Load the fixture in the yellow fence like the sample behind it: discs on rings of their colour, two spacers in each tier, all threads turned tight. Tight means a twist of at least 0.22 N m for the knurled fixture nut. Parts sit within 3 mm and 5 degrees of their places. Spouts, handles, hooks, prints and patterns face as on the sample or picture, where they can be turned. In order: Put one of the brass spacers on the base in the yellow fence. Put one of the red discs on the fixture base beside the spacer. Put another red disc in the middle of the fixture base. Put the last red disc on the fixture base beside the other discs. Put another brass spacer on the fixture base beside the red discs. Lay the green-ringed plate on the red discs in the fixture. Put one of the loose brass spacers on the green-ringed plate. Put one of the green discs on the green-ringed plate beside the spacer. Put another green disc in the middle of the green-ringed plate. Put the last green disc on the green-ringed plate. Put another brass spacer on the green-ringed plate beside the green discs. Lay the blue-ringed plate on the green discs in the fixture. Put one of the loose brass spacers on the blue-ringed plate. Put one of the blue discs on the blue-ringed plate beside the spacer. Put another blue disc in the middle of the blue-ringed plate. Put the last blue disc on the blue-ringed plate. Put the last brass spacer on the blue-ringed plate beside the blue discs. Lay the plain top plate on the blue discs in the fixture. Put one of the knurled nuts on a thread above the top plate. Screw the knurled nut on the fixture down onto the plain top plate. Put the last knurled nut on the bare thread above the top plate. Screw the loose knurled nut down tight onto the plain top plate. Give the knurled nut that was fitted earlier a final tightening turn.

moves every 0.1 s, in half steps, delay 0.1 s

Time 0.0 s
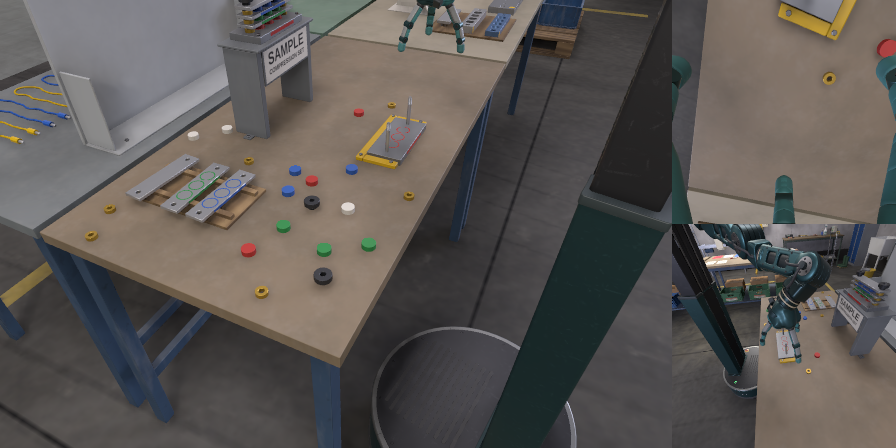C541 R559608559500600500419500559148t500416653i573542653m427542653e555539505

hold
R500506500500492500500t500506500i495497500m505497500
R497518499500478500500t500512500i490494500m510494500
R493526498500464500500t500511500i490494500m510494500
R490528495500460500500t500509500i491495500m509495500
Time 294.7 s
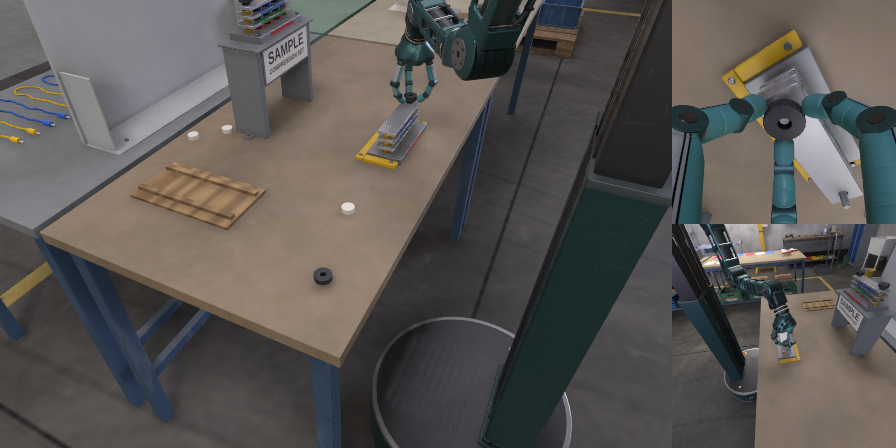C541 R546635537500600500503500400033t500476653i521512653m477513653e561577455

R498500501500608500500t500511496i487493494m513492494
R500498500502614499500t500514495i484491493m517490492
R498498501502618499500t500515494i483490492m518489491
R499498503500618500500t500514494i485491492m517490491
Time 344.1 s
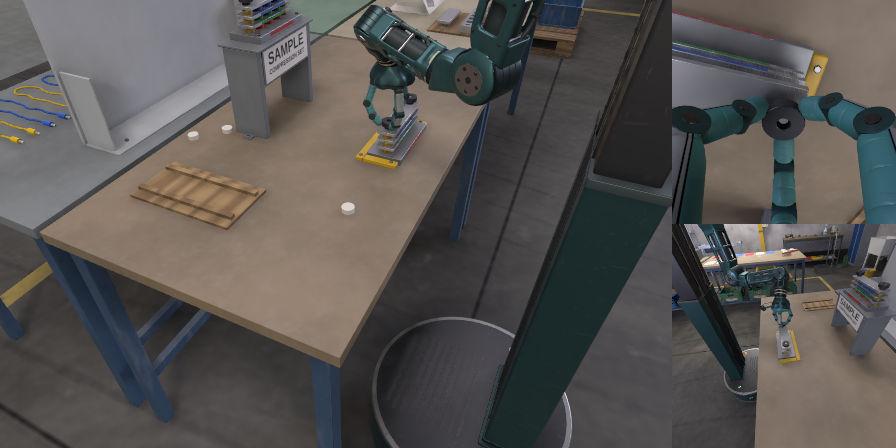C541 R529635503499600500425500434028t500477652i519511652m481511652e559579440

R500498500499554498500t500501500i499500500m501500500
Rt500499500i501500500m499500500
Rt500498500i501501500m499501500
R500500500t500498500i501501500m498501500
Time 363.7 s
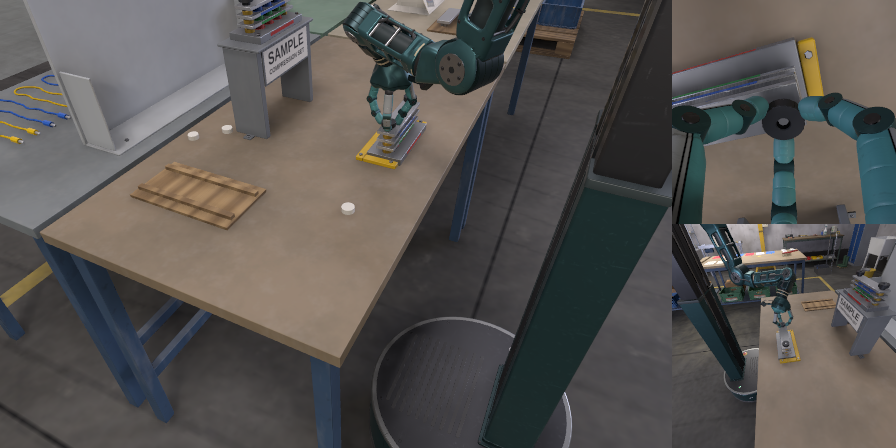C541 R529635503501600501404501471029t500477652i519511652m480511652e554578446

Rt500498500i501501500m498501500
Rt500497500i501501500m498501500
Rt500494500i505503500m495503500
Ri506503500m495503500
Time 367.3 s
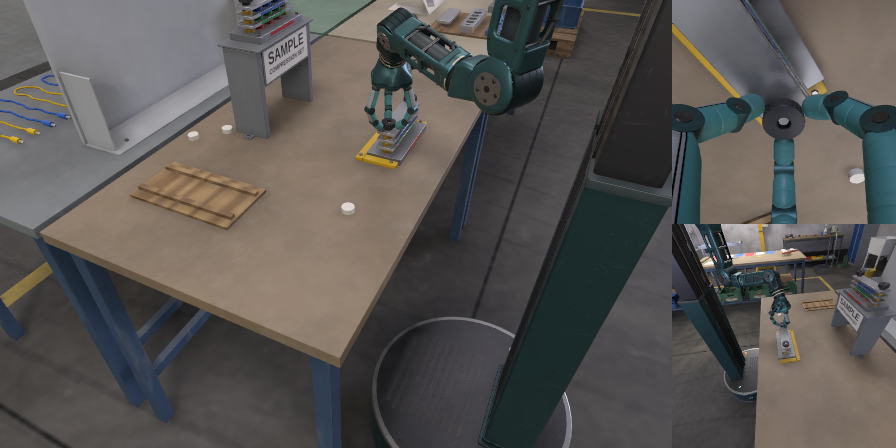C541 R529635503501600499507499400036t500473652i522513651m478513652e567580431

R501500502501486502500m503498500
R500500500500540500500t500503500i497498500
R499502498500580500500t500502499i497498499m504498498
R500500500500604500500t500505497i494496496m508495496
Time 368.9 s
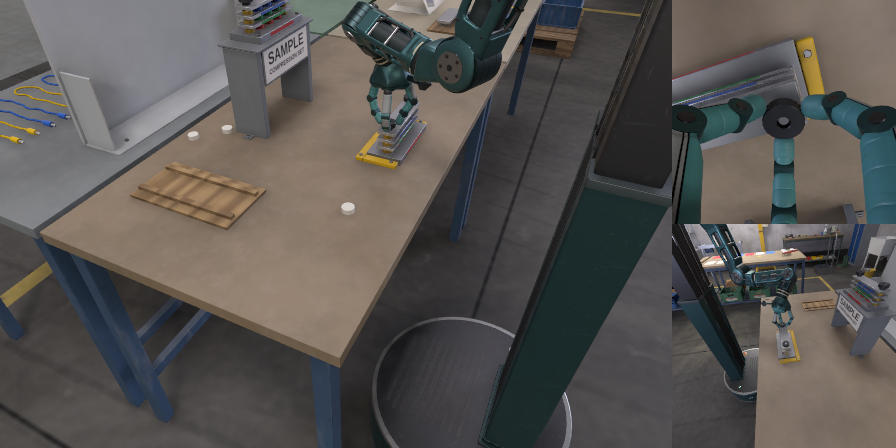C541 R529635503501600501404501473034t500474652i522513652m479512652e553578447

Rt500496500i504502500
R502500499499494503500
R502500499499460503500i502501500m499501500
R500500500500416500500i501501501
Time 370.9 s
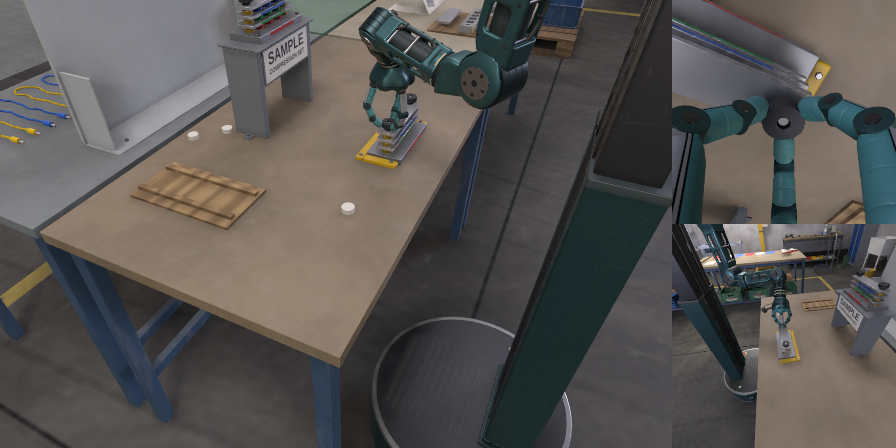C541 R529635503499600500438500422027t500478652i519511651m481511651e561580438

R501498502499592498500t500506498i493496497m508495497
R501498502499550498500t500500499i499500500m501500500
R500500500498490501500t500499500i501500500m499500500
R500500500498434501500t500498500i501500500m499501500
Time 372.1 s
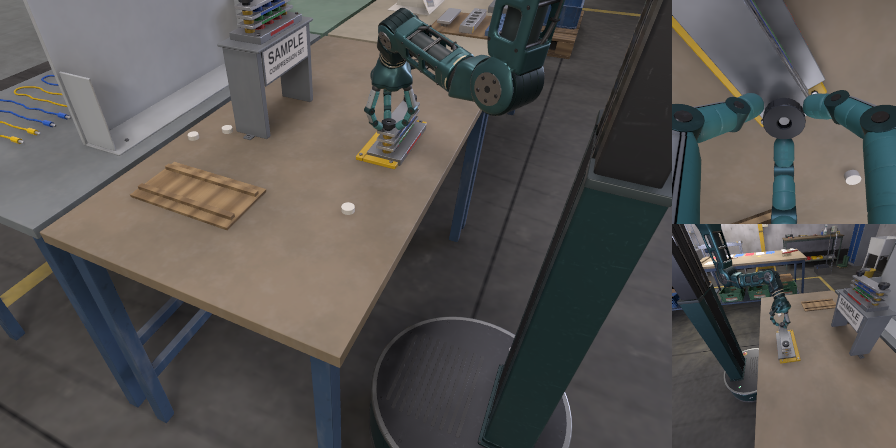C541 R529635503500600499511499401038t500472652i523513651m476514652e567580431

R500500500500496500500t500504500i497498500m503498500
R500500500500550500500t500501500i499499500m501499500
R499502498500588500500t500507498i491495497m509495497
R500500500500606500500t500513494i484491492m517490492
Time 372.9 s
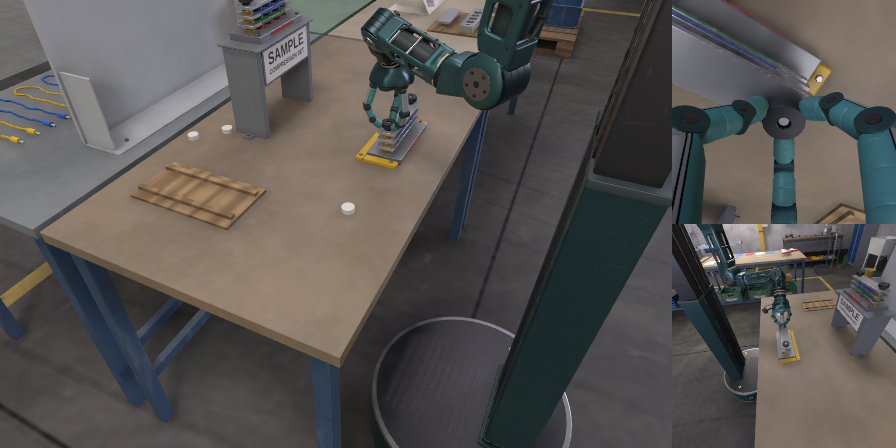C541 R529636503500600500445500417028t500477652i520511651m481511651e561580437

R500498500499606498500t500509496i489494495m511494495
R500498500499566498500t500503499i497498499m503498499
R500498500500526500500t500499500i501500500m499500500
Rt500499500m499501500
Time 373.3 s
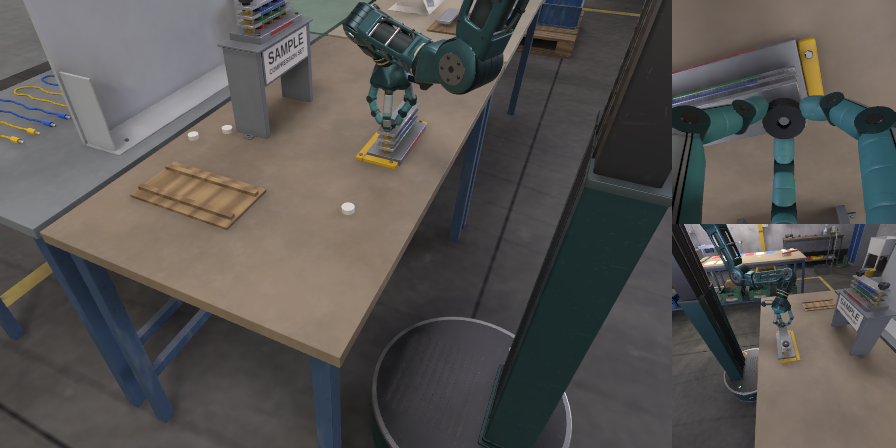C541 R529635503500600501404501471029t500477652i520512652m480511652e554578447

Rt500498500i501501500m498501500
Rt500498500i501501500
Rt500495500i504503500m495503500
Rt500495500
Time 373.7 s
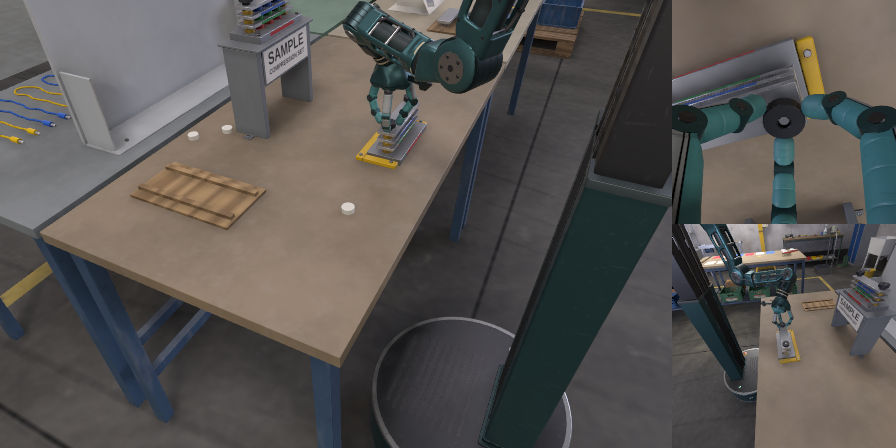C541 R529635503500600501404500473034t500474652i522513652m478513652e554578447

Ri504502500
R500500500500490500500t500498500
R500500500500450500500m499501500
R501502497498410501500
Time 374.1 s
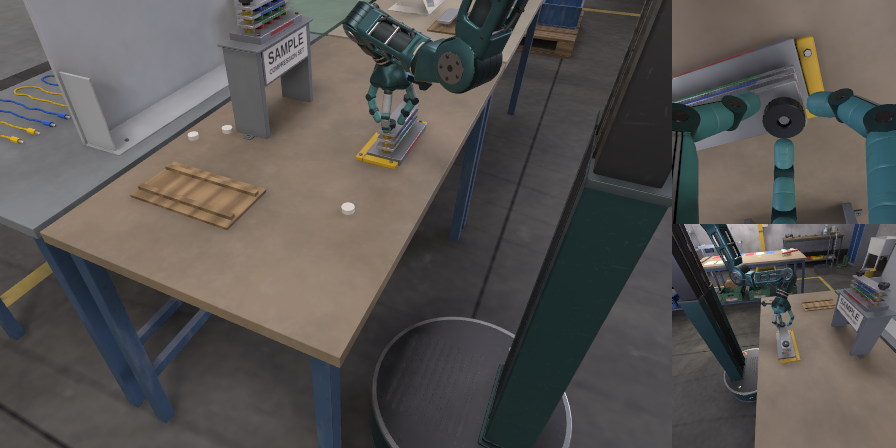C541 R529635503500600501404500471044t500469652i526515652m474515652e554578447

R501500497500390500500
R502500499502386499500t500502500i499499500m501499500
R502500499502384499500t500503499i496498499m504497499
R502500499500386500500t500501500i499499500m501499500
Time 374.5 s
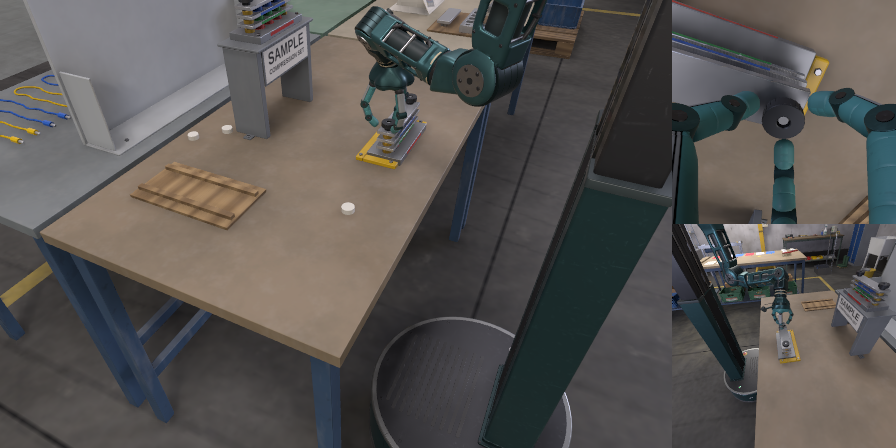C541 R529635503500600500446500416045t500469652i526515652m473515652e561580437

R500500500500390500500t500504499i496498499m505497499
R501498502501398502500t500500501i500500501m500500501
R501498502503432501500t500503501i498499501m503498501
R501500502503474501500t500503501i498499501m503498501
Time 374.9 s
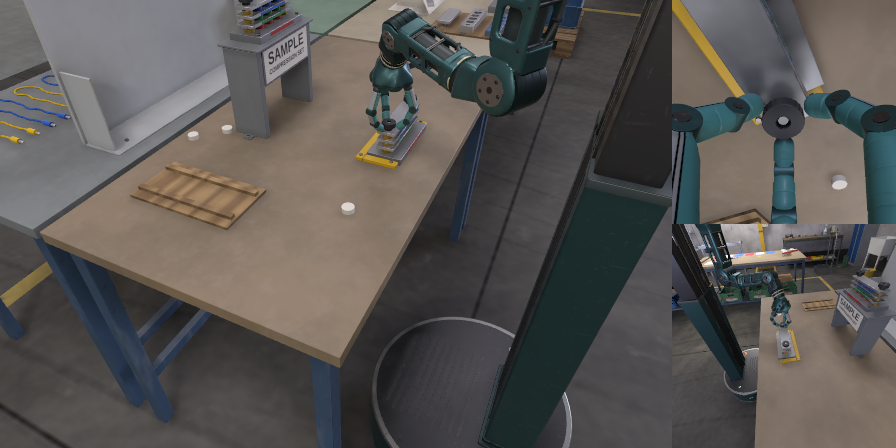C541 R529635503500600499521499402037t500473652i523513651m477513652e567580430

R500500500500530500500t500505500i496498500m504498500
R500500500498574501500t500504499i496498499m505497499
R500500500500602500500t500510496i488493495m512493494
R500502500499612498500t500511495i487492494m514492493
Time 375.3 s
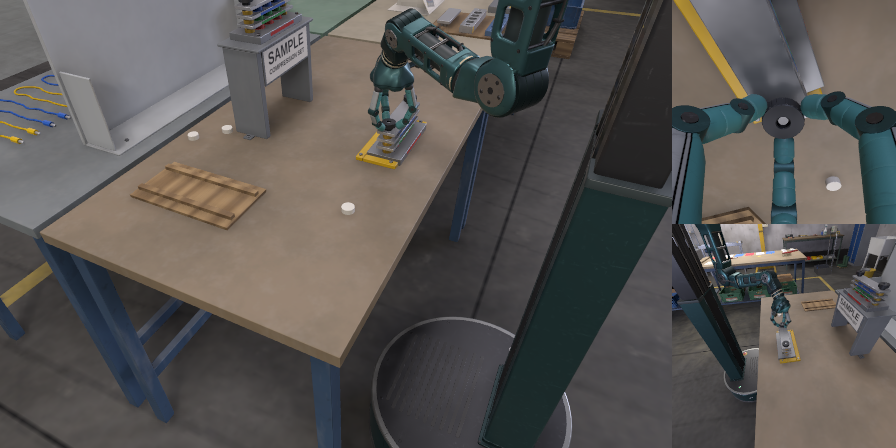C541 R529635503500600500509500400031t500476653i521512652m480512653e567580431

R500500500499616498500t500509496i489494495m512493494
R500500500500616500500
R500500500502616499500m511494495
R500498500500614500500t500508497i491495496m510494495
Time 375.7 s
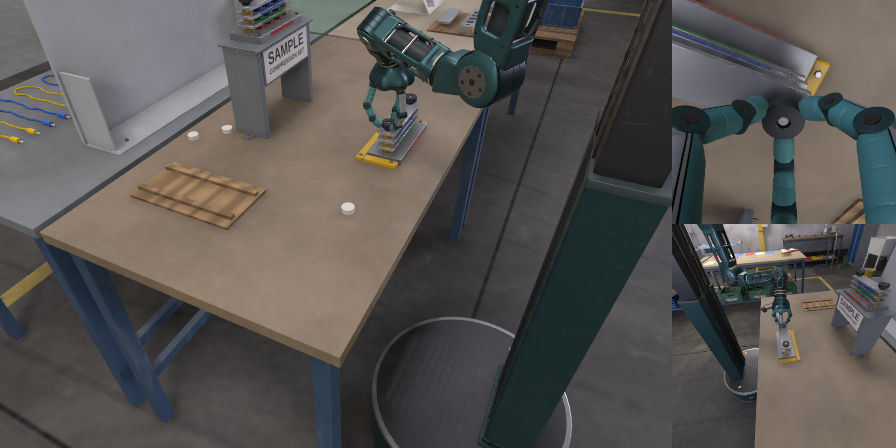C541 R529636503500600500435500424028t500477652i519511652m481511652e560580439

R501498502499584498500t500503499i496498498m505497498
Rt500499500i501500500m499500500
R500500500500478500500
R502500499498426501500t500498500i501500500m498501500
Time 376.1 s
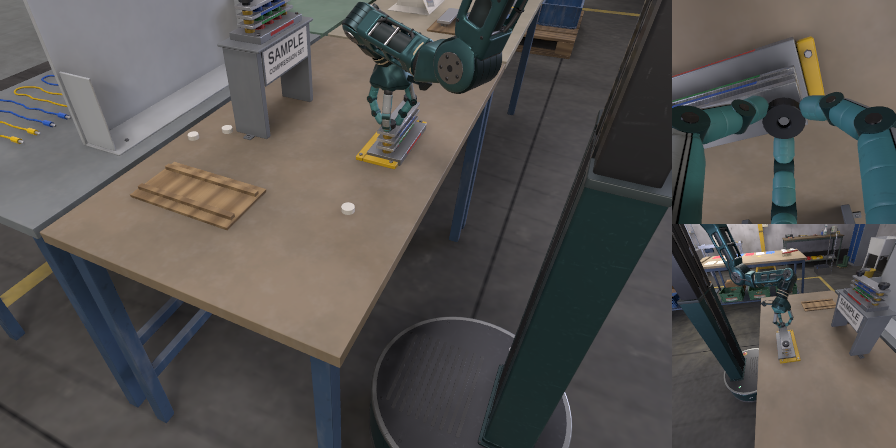C541 R529635503501600500404501472030t500476652i520512652m481511652e554578447

R501500497500394500500t500498500i501501500m498501500
R502500499500384500500t500499500i500500499m499500500
R500500500500384500500t500498500i502501500m498501500
R500500500501384502500i502501500
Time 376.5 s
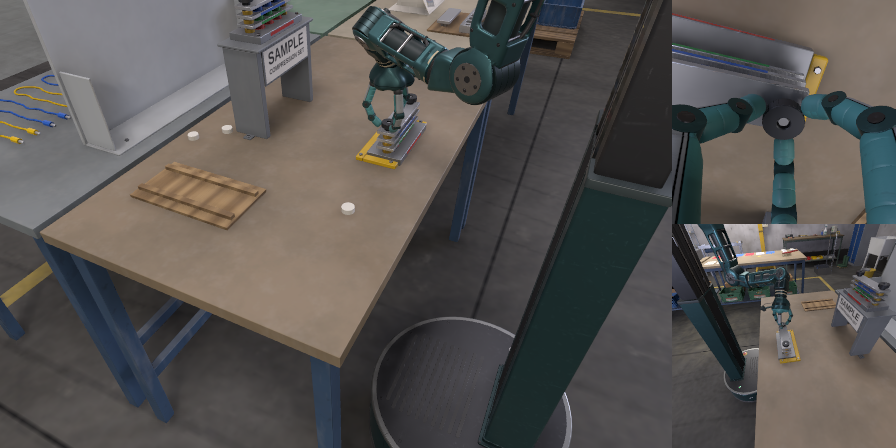C541 R529636503500600499440500420034t500474652i522512652m478512652e560580438

R500500500501388502500
R502500499501392502500t500499500i502501500m498501500
R500498500503416501500t500504500i497498500m504498500
R501498502503456501500
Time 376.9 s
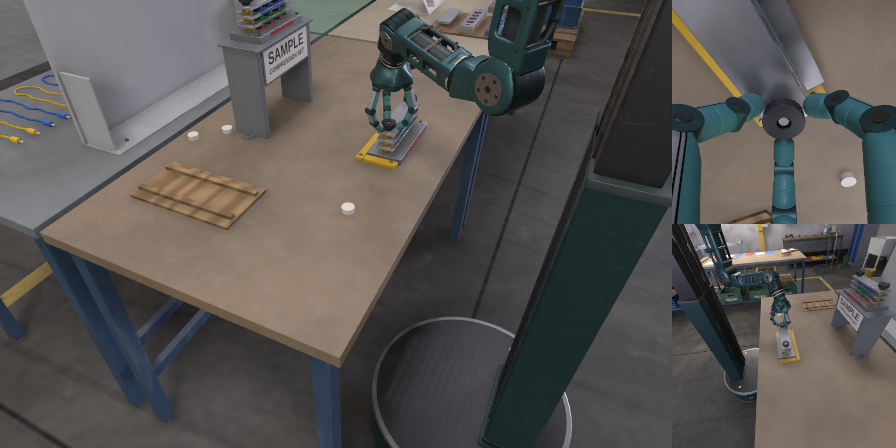C541 R529636503500600499514499401038t500473652i523513652m477513652e567580431

R500500500500508500500
R500502500500560500500m502499499
R500502500500594500500t500505498i494497498m507496497
R500500500500608500500t500509496i490494495m511494494
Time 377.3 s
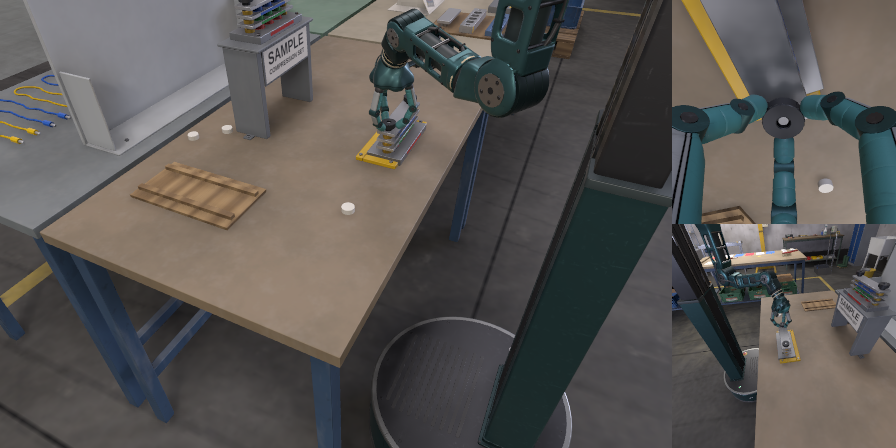C541 R529636503500600500516500401031t500476652i521512652m480512652e567580430

R500500500500614500500t500510496i488493494m513493494
R500498500500616500500t500511496i488493494m513492494
R500498500500616500500t500512495i486492493m515491492
R500498500499616498500t500513495i485491493m516491492
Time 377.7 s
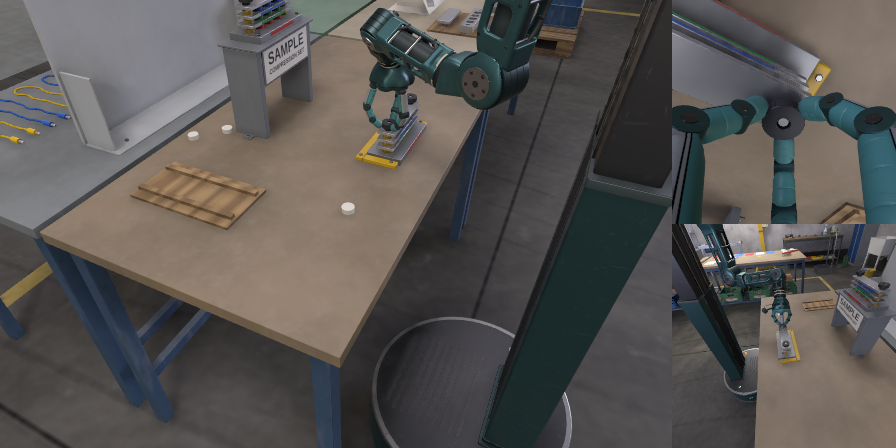C541 R529636503499600500441500419029t500477652i519511651m481511652e561580438

R500498500499600498500t500508497i491495496m510494496
R500498500499558498500t500501500i499499500m502499500
R500498500500520500500t500499500i501500500m499500500
Rt500498500i501501500m499501500
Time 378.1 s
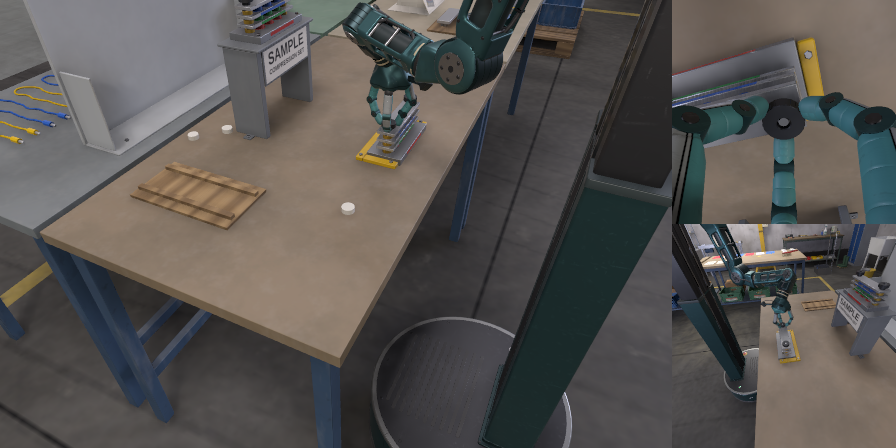C541 R529636503500600500404501472029t500477652i520511652m480511652e554578447

Rt500498499i501501499m498501499
Rt500497499i502501499m498501499
Rt500495500i504503500m495503500
Ri505503501
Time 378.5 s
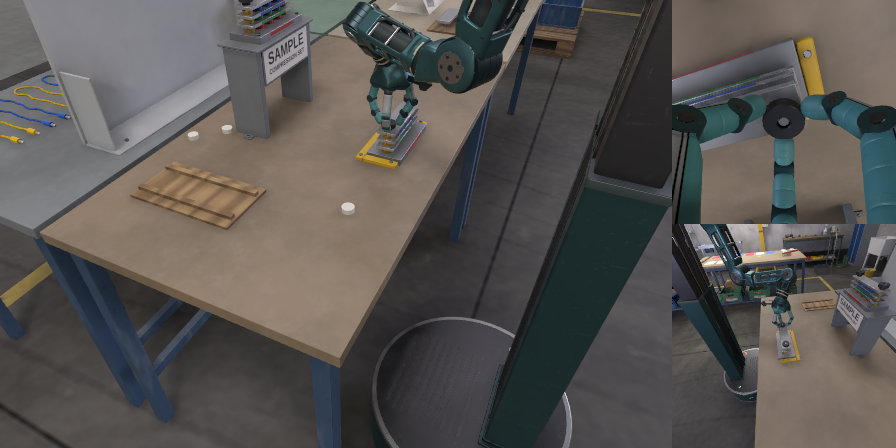C541 R529635503500600500404500473034t500474652i522512651m478513652e554578447

R500500500500484500500t500497501
R500500500500444500500
R500500500500408500500t500499500
R501500497500392500500t500499500
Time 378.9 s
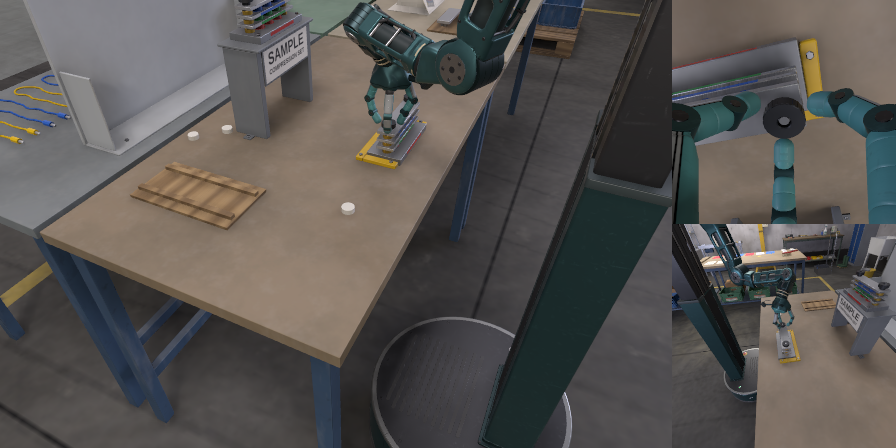C541 R529636503500600500409500458044t500470652i526515652m474515652e555578445

R501500497500390500500t500501500i499500500m501500500
R502500499500388500500t500505499i495497499m505497499
R501500502500390500500t500501500i499500500m501500500
R500500500501392502500t500504498i494497498m506497498
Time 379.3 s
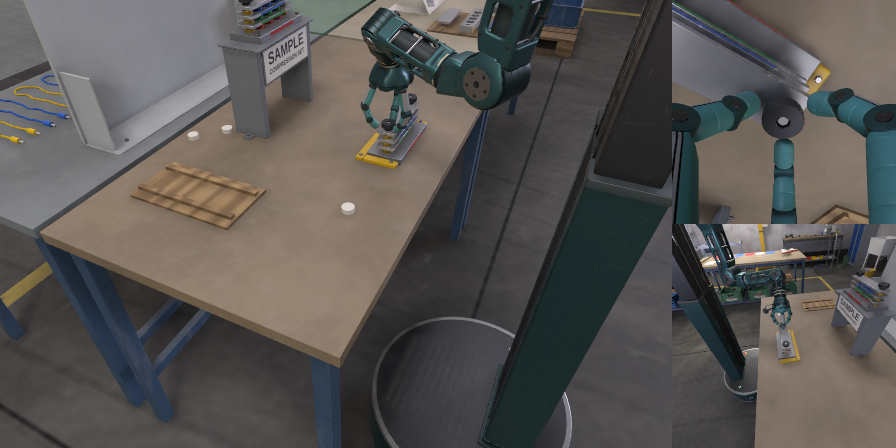C541 R529636503500600499465499406042t500471652i525515652m475515652e563580435

R501498502503406501500t500502501i499499501m501499501
R503498501503442501500t500503501i498499501m502499501
R502500499502490499500t500502501i498499501m502499501
R500502500500546500500t500501500i499500500m501500500
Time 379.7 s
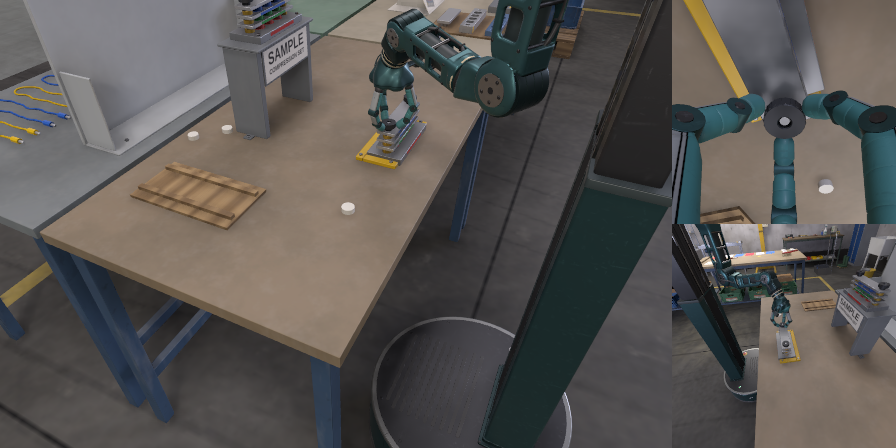C541 R529635503500600500527500404035t500474652i522513652m478513652e568580430

R500502500500586500500t500507497i491495496m509495496
R498500501500606500500t500513494i484491492m516491492
R500498500500610500500t500516493i480489490m520488490
R499498503500612500500m519489490
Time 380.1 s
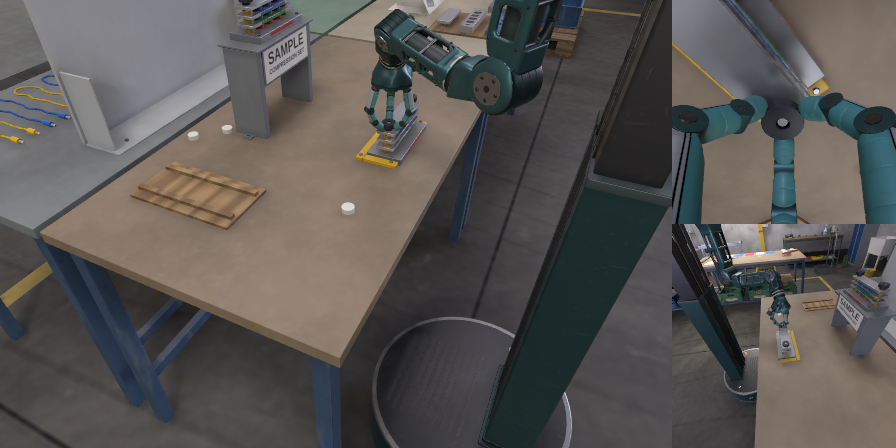C541 R529636503500600500479500402028t500477651i519511651m481511651e565580433

R499498503500612500500t500515494
R501498502500612500500i483490491
R501498502500602500500t500510496i488493494m513493494
R501498502499566498500t500503499i496498499m504498499
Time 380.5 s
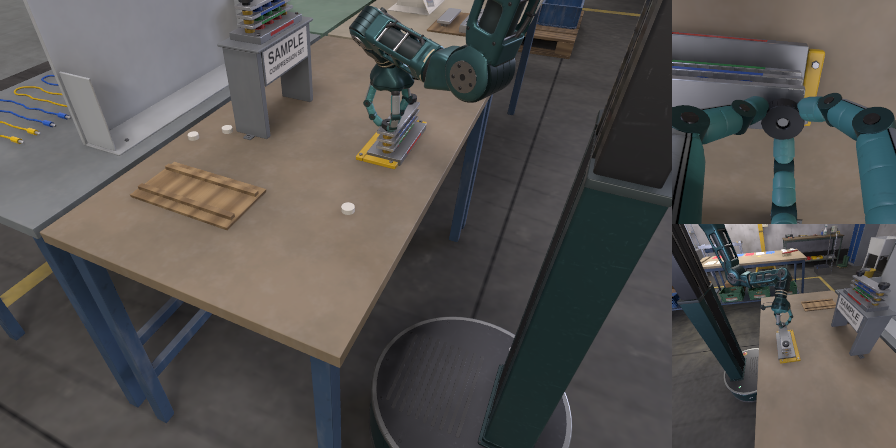C541 R529636503499600500416500446027t500477651i518511651m481511651e557579443

Rt500499500i501500500m499500500
Rt500498500
Ri501500499m499501499
Rt500497499i501501499m498501499
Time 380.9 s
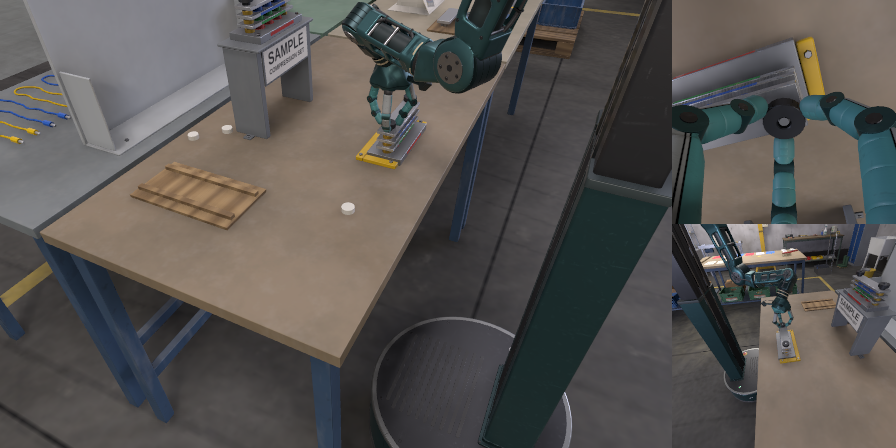C541 R529636503501600500404501473031t500476652i521512652m479512652e554578447

Rt500495500i505503500m495503500
Ri506504501m494503501
Rt500496501i505503501
R499500498500490500500t500499501i501501501m499501501
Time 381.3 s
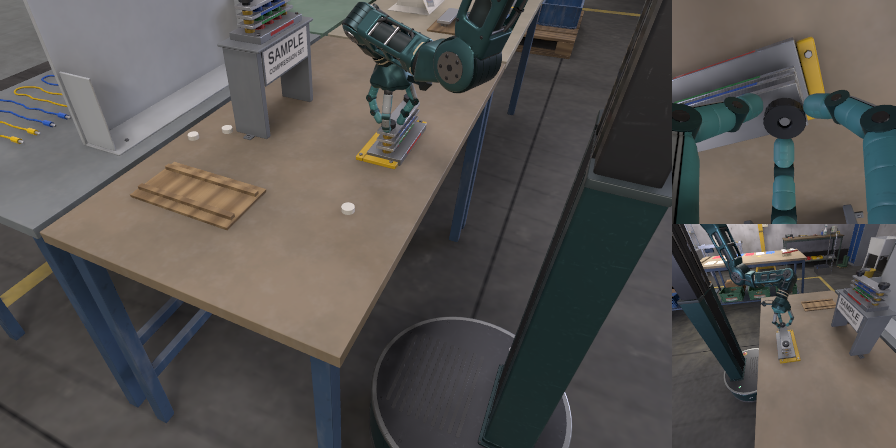C541 R529636503500600500404500473040t500471651i524514652m475514652e554578447

R499500498500452500500
R499500498500412500500
R502500499500390500500
R502500499500384500500
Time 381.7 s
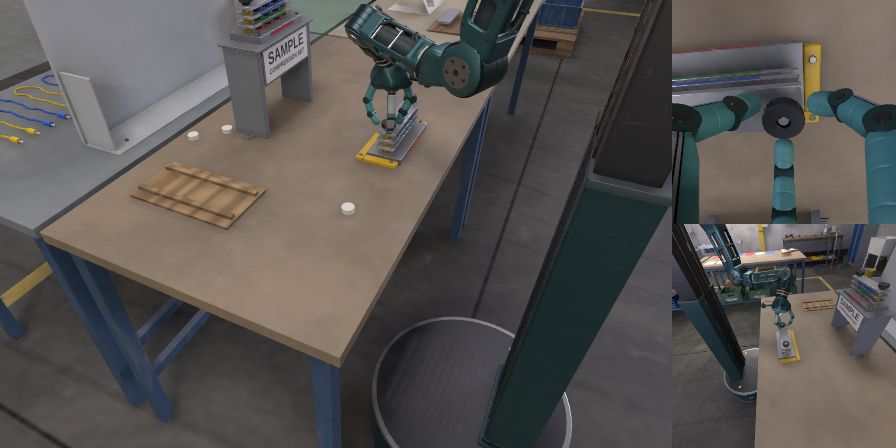C541 R529636503500600500417500444043t500470652i526515653m474515653e557579443

R502500499501384502500
R500500500501386502500
R500500500501392502500
R501500502502400499500t500502500i498499500m502499500
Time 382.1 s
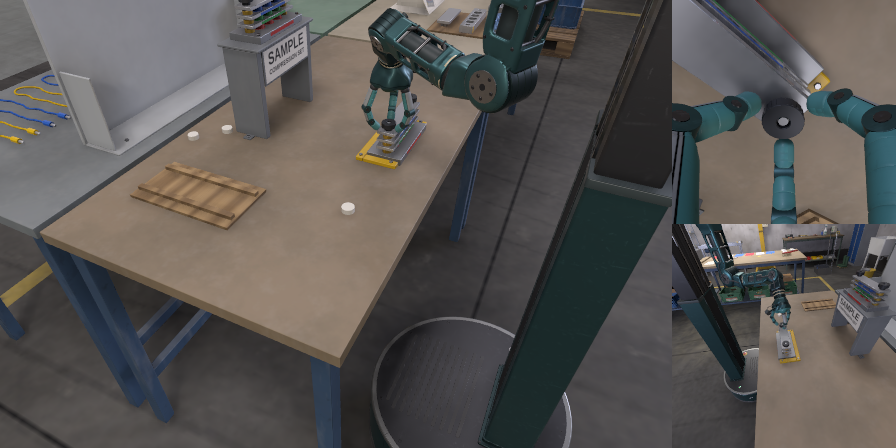C541 R529636503500600499484499401043t500470652i526515653m474515653e565580433

R501498502503432501500t500508500i493496500m507496500
R503500501502470499500t500512500i490494500m511494500
R500500500500492500500t500506498i492495497m508495497
Rt500513493i482489490m518490490
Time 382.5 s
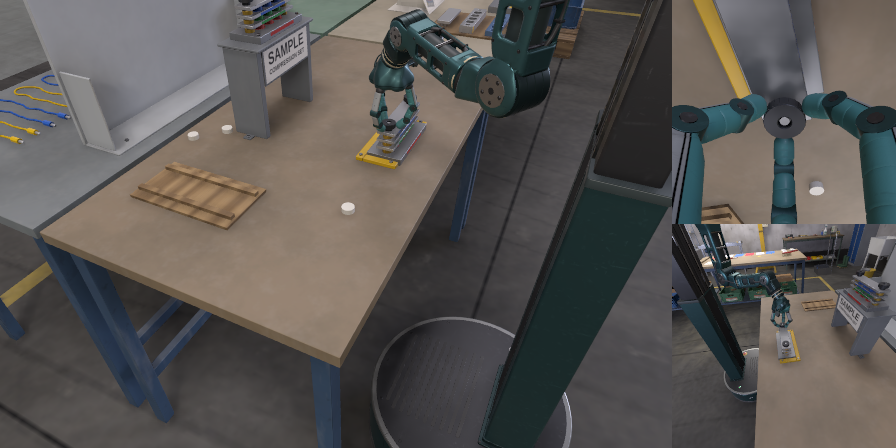C541 R529635503500600500532500405031t500477653i521512653m479512653e568580429

Rt500517491i477487486m522487486
hold
R500498500t500517492i477487486m522487487
Rt500518492
R500498500500506500500t500519491i476486485m523486486
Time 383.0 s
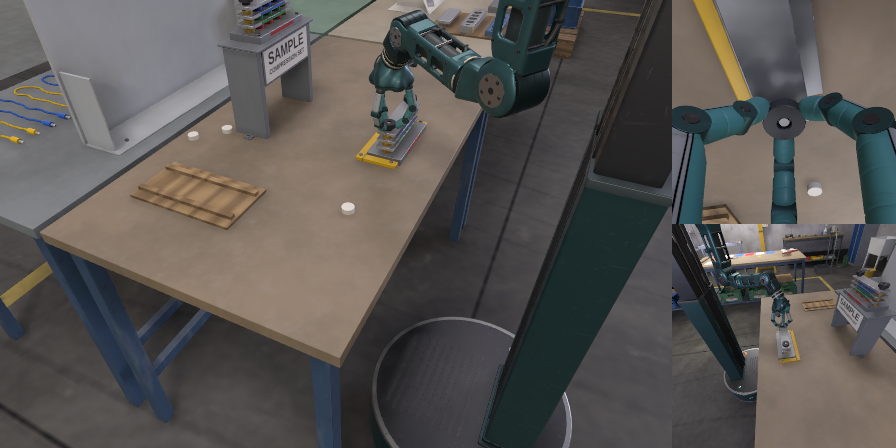C541 R529636503500600500533500406027t500478651i519511652m481511652e568580429

R500498500500538500500m524486485
R500498500500576500500t500521489i473484482m527484483
R500498500500602500500t500524487i470482479m529483480
R500498500500610500500
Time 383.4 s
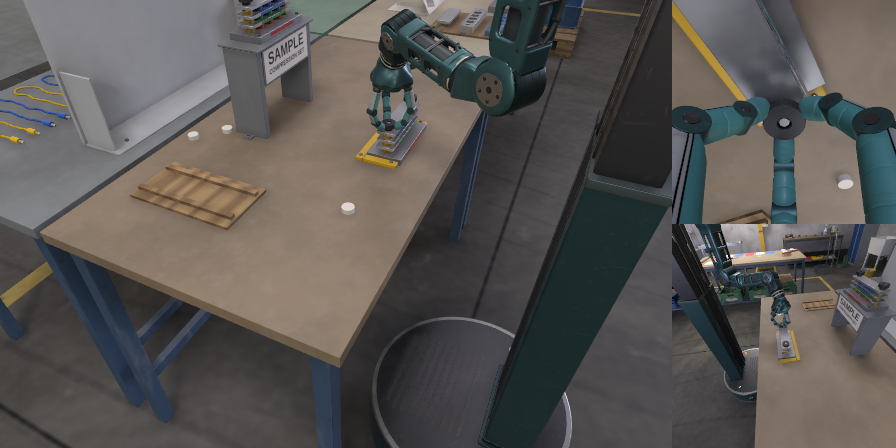C541 R529636503500600500499500400027t500479651i519511652m481511652e567580431

R500498500500614500500
R500498500500616500500
R500498500500618500500
R500498500500616500500
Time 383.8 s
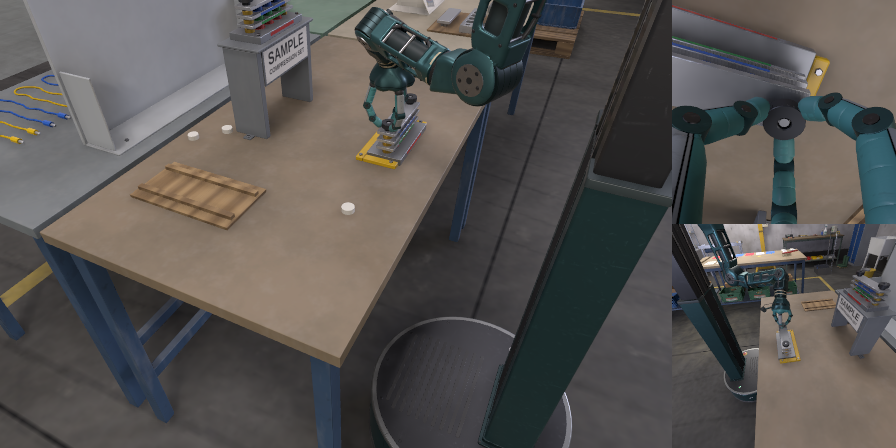C541 R529636503500600500428500431026t500479651i519511652m481511652e560580439

R500498500499584498500
R500496500499540498500
hold
hold
